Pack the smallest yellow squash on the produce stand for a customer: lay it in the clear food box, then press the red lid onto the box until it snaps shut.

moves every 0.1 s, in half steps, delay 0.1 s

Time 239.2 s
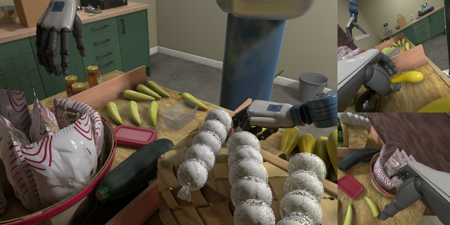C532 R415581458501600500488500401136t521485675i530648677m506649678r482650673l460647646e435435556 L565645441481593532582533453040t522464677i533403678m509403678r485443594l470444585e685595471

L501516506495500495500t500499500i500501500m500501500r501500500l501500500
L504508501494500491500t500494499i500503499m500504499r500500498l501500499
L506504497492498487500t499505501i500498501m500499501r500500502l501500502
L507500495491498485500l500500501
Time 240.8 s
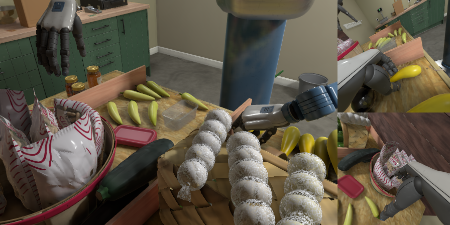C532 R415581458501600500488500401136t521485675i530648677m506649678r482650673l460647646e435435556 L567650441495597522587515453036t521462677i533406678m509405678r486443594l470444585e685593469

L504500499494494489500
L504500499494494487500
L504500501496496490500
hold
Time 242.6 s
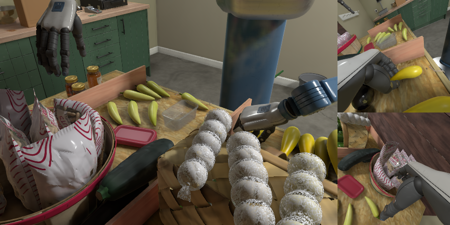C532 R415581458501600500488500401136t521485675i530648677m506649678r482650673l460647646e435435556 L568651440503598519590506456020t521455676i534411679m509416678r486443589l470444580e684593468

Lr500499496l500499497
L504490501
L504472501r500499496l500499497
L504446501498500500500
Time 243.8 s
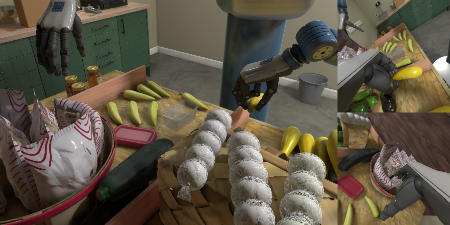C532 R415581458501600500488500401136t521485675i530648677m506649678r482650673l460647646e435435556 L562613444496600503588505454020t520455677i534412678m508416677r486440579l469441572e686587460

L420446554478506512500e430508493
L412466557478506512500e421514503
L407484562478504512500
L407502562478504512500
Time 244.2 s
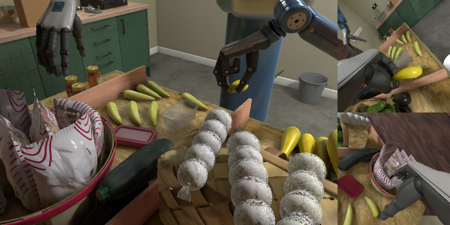C532 R415581458501600500488500401136t521485675i530648677m506649678r482650673l460647646e435435556 L545602453488598487586504450020t520455677i534412678m508416677r486440579l469441572e673588458

L407516562478506514500
L409530562478506514500
L411542561476506514500
L416550557478504514500e449530549
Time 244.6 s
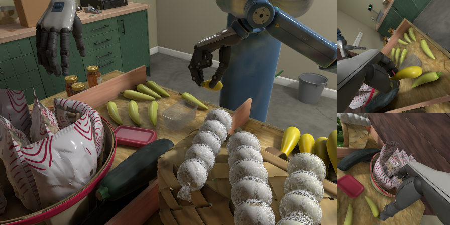C532 R415581458501600500488500401136t521485675i530648677m506649678r482650673l460647646e435435556 L524604464481594472584501447020t520455677i534412678m508416677r486440579l469441572e659592462

L425554551480504513500e460530551
L440552542482504513500e471524545
L457542534486506511500e481518534
R504496501 L475528520491504508500e489510522
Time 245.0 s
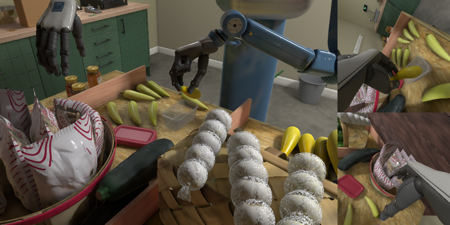C532 R415581458501600500488500401136t521485675i530648677m506649678r482650673l460647646e435435556 L507614473473587459583499445020t520455677i534412678m508416677r486440579l469441572e649597471

L491514510e495504509
hold
hold
hold
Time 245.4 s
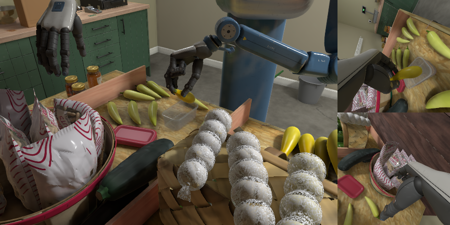C532 R415581458501600500488500401136t521485675i530648677m506649678r482650673l460647646e435434556 L503618475470584455582500443020t520455677i534412678m508416677r486440579l469441572e648598474

hold
L501508504498500502500
L501520506496502503500
L501536508496502503500
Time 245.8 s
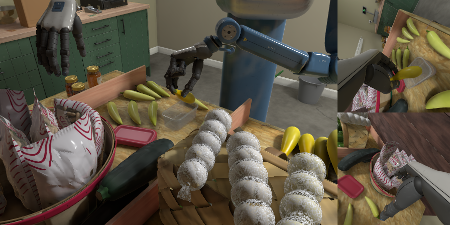C532 R415581458501600500488500401136t521485675i530648677m506649678r482650673l460647646e435434556 L503619475469584455582500443020t520455677i534412678m508416677r486440579l469441572e649599474

L501544508497502505500
L503548508497500505500m500511496r499499500
L505546507
L505540505
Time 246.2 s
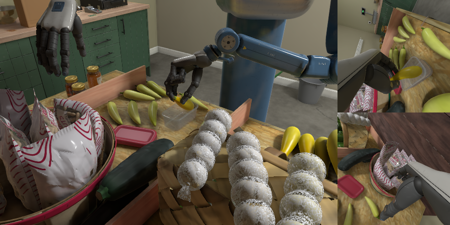C532 R415581458501600500488500401136t521485675i530648677m506649678r482650673l460647646e435434556 L503628476467582454582500442020t520455677i534412678m509416678r486440579l469441572e652601478

L503530506
L503518506
L503510504
hold
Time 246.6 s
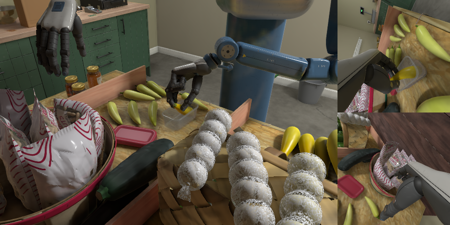C532 R415581458501600500488500401136t521485675i530648677m506649678r482650673l460647646e435435556 L503635477467582453582500443020t521455677i534412678m509416678r485439580l469441572e654602480

L504500501
hold
hold
hold
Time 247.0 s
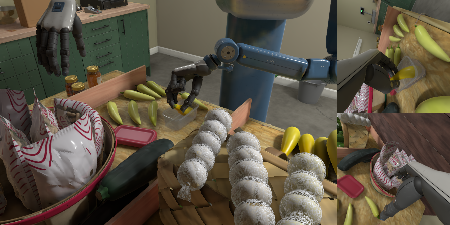C532 R415581458501600500488500401136t521485675i530648677m506649678r482650673l460647646e435435556 L503636477467582453582501443020t520455676i534412678m509415678r485439580l469441572e654602480

Lt502484495i499509497m499507497
Lt500499500i500501500m500501500
Lt500501500i500499500m500499500
hold
Lt500500499i500499500m500499500
Li500499500m500499500
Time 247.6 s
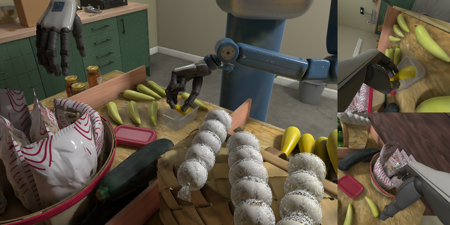C532 R415581458501600500488500401136t521485675i530648677m506649678r482650673l460647646e435435556 L503636477467582453582501443024t520457677i534410679m509414679r485439580l469441572e654602480

Lt500504500i500496500m500495500
Lt501508500i499492499m500490499r501503504l501503504
Lt501506500i499495499m500492499r500503509l501504505
Lt501502500i500498500r500503509l501502507
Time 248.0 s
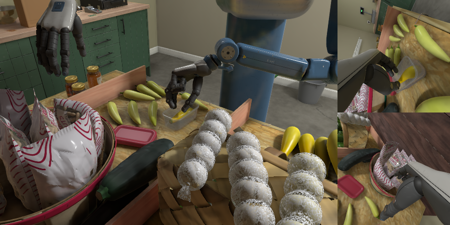C532 R415581458501600500488500401136t521485675i530648677m506649678r482650673l460647646e435435556 L503636477467582453582501443033t520461676i534406678m509409678r486440581l469441573e654602480

Lr500501503l501501505
L502498502498500500500r500500503
Lr500500503l500500502
Ll500500503
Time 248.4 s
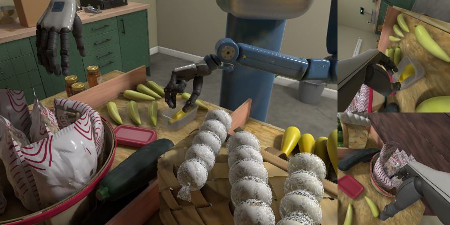C532 R415581458501600500488500401136t521485675i530648677m506649678r482650673l460647646e435435556 L503636477467582453582500443038t521463676i534404678m509404678r486443588l470444580e654602480

Lr500500503
Lr500500503l501500502
Ll501500502
Li500500499
Ri501500500r500491501l500499501
Ri502500500m502500500r500454496l502475509 Li499500500
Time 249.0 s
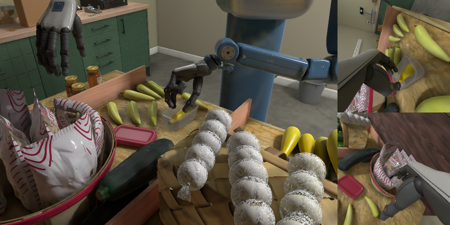C532 R415581458501600500488500401136t521485675i530648677m506649678r482650673l460647646e435435556 L503636477467582453582500443038t521463676i534404678m509404678r486443594l470445585e654602480

Ri503500500m503500500r502414462l507431500 Li500500501
Rr503425433l510413463
Rr503461430l507441435
Rr501492460l502480443
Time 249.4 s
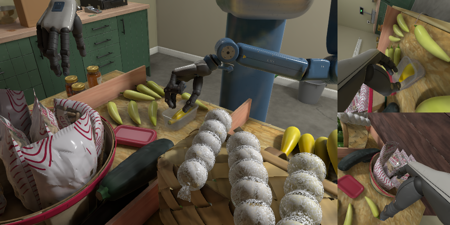C532 R415581458501600500488500401136t521484675i533648677m508649678r484564635l467575643e435434556 L503636477467582453582500443038t521463676i534404678m509404678r486443594l470445585e654602480

Rr501499486
Ri501500500r500500497l501500493
R511500502t500503501i501494501m500497500r500500498l501500497 L502488502t500503500i500497499m500497500
R526504500500502500500t500506502i500492501m500493500 L502466502t500507500i500493499m500493500
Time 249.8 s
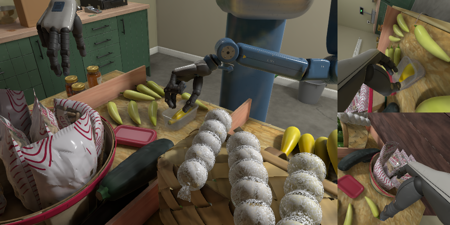C532 R415581458501600500488500401136t521484675i533648677m509649678r486557595l469555587e435435556 L503636477467582453582500443038t521463676i534404678m509404678r486443594l470445585e654602480

R550514498500504500500t500509501m500490500 L506440497t500510500i500490500m500490500
R572526496500506500500t500510501i500495500m500495500 L513418492t500511500i500489500m500489500
R586538494498506502500t500504500i500495500m501495500 L525408482t500511500i500489500m500489500
R594548492498508502500t500503500m501496500 L539408469t500511500i500489500m500490500
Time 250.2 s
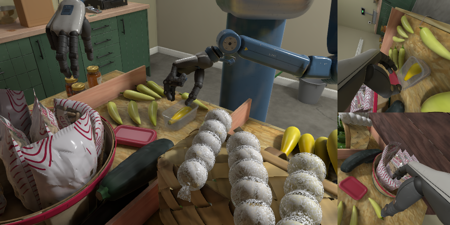C532 R424584457501600500486500401124t522494677i533639678m508640678r486557594l470555585e433437556 L504625476466581453582500442058t521473676i534394678m509394678r486443594l470445585e653600477

R594558492500508500500t500504500m500496500r500501499l500500499 L552420457t500511500i500489500m500490500
R590568493500508500500t500499500m500499500r500501500e459590485 L562432449t500509500i500492500m500492500e537476457
R582576494500508500500t499500500i500499500m500499500 L569444442e550476459
R576582495500508500500t500499500i500501500r500500501l501500500 L577454437
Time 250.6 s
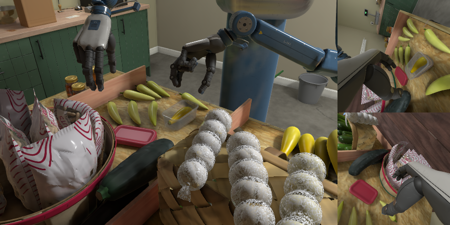C532 R443596455500600500480500402117t522498677i533635678m509636678r486557593l469555584e426452555 L514608468466581453582501442084t521486677i534381678m509381678r486443594l470445585e659596468

R568586495498508500500i500501500 L580464434
R560592498498508500500 L582472434
R549594500498506500500 L582478434
R536594500500504500500 L582482432
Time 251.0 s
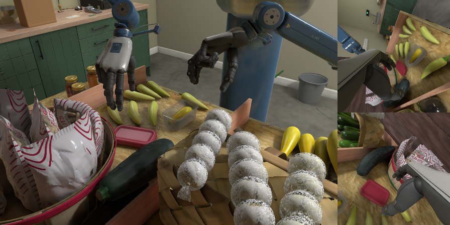C532 R457615454500600500474500404118t521497677i533636678m509636678r486557594l470555584e418479553 L530601455466581453582501442088t521488677i534379678m509379678r486443594l470445585e675589461

R526582500500504500500 L575488437
R516562501 L562494449
R509538503 L543496466e536484496
R502516502498500502500 L522498484
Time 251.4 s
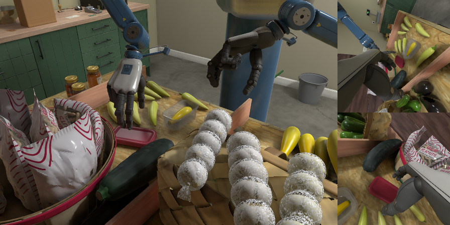C532 R463632454501600500471501404118t521497677i533636678m509636678r486557594l470555584e417501553 L545598443466581453582501442088t521488677i534379678m509379678r486443594l470445585e691582457

hold
hold
hold
hold
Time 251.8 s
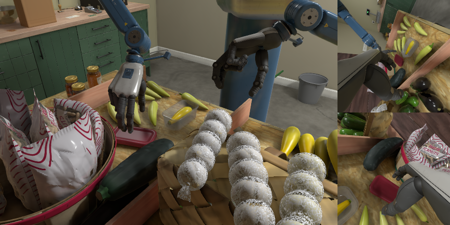C532 R463635454500600500471500404118t521497677i533636678m509636678r486557594l470555584e417504553 L547598441466581453582500442088t521488677i534379678m509379678r486443594l470445585e693582457

hold
hold
R503496504
R505494503
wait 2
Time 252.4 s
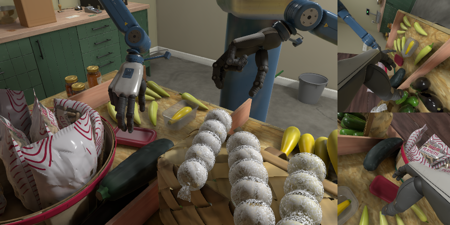C532 R463635454500600500471500404118t521497677i533636678m509636678r486557594l470555584e417504553 L547598440467582453582500442088t521488677i534379678m509379678r486443594l470445585e693582457

hold
R500506498t500501500i500498500m500498500
R499516492t500503500i500496500m500497500
R498530486m500497500
R497538482t500501500i500499500m500499500
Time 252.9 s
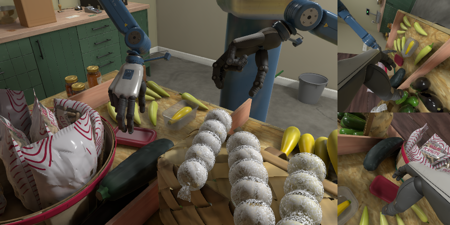C532 R463636453500600500471500404115t522498677i533634678m509634678r486557594l470555584e418506553 L547598440467582453582500442088t521488677i534379678m509379678r486443594l470445585e693582457

R497540484t500507501i500496501m500495500r500500498l500501498
R498538488t500501500i501500500m500499500r500499500l500500501
R499532494t500503500i500498500m500498500r500500499l501500500
R502526498t500496499i500502499m500502500r500500501l500500501
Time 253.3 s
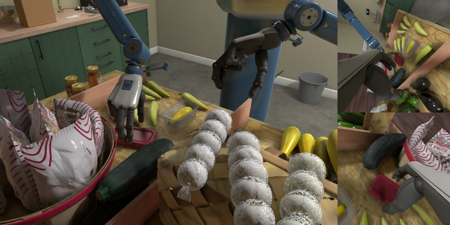C532 R462645449500600500471500404106t522503678i533631679m509630678r486557593l470556584e419516553 L547598440467582453582500442088t521488677i534379678m509379678r486443594l470445585e693582457

R500518502t500498499
R502512502
R502506502
Rl501500500
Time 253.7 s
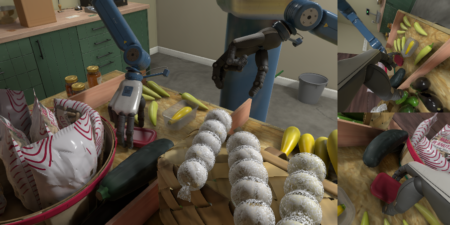C532 R461650449500600500471500404111t522500677i534632678m509632678r486557594l469556585e420521553 L547598440467582453582500442088t521488677i534379678m509379678r486443594l470445585e693582457

hold
hold
Rt500505500i500495500m500496500
Rt500508500i500492500m500493500
Rt500511500i500489500m500490500
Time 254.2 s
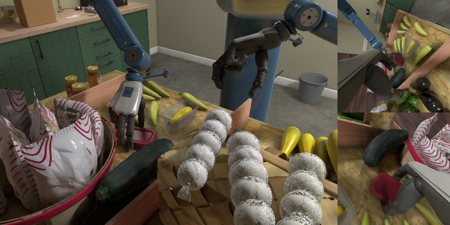C532 R462650449500600500471500404106t522503676i534630678m509630678r486557594l470556585e420522553 L547598440467582453582500442088t521488677i534379678m509379678r486443594l470445585e693582457

Rt500506500i500494500m500490500
Rt499500500i500499500m500499500
Rt500505501i500498501m500500499r500500499l500500499
Rt500512500i500496500m500498499r500500496l500500496
Rt501515500i500493500m500495499l501500496
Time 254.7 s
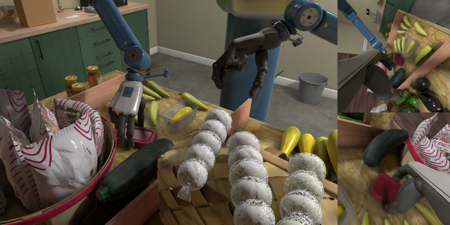C532 R462650449500600500471500404096t521507677i534624678m509624678r486557594l470556584e420522553 L547598440467582453582500442088t521488677i534379678m509379678r486443594l470445585e693582457

Rm500494500r500500496l501501496
Ri499492500m500493500r500500496l501501496
Rr500501496
Rr500501496l500501497
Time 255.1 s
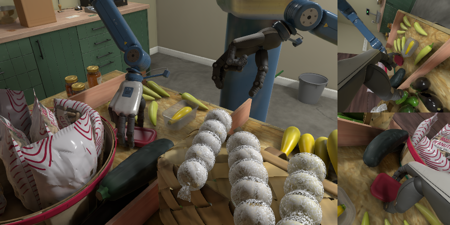C532 R462650449500600500471500404093t521510677i534624678m509624678r486557588l470557579e420522553 L547598440467582453582500442088t521488677i534379678m509379678r486443594l470445585e693582457

Rr500501496l500501497
R503488504500498500500
R505474505500496500500r500501496l500501497
R512458508500488500500
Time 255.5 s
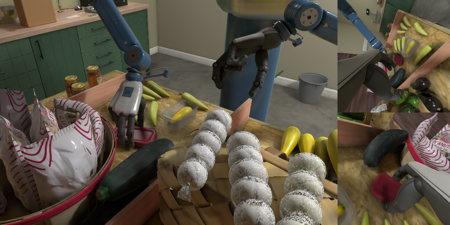C532 R462650449500600500471500404093t522510677i534623678m509624678r486558583l470558575e420521553 L547598440467582453582500442088t521488677i534379678m509379678r486443594l470445585e693582457

R518444511498480500500
R525436516498472500500r499502498l500501499
R534436523498466500500
R541444530498462500500
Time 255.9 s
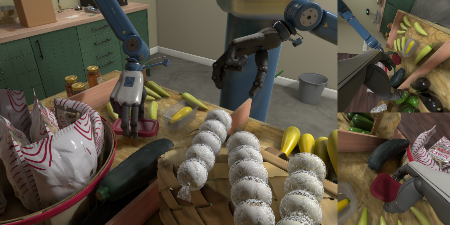C532 R464639451499600499484499401093t522510677i533623678m509624678r486559580l469559573e418509553 L547598440467582453582500442088t521488677i534379678m509379678r486443594l470445585e693582457

R548452533498460498500
R553462538498460498500
R558470541498460498500
R560480545498460500500
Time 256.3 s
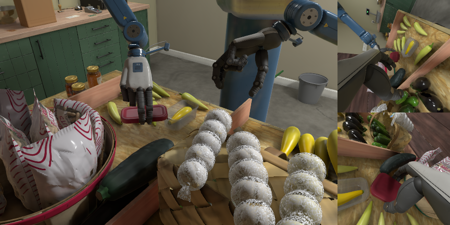C532 R474629457499600496512496401093t522510677i533623678m509624678r486560580l469560573e417495553 L547598440467582453582500443088t521488677i534379678m509379678r486443594l470445585e693582457

R562488544498460500500
R564496544498462498500
R564500544498462498500
R562504546498460500500
